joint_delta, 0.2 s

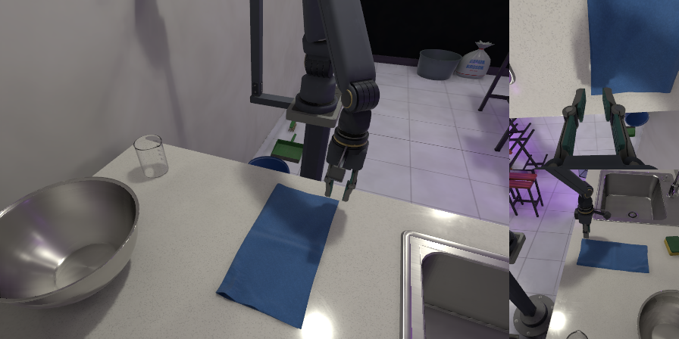R joints 4 29 31 115 -22 41 42, 461 133 965, 0 0 -100, -3 -100 0, 26. Camera 964 140 1413, -72 -30 -63, -38 93 -1

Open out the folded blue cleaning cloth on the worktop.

R500500498506500495503500
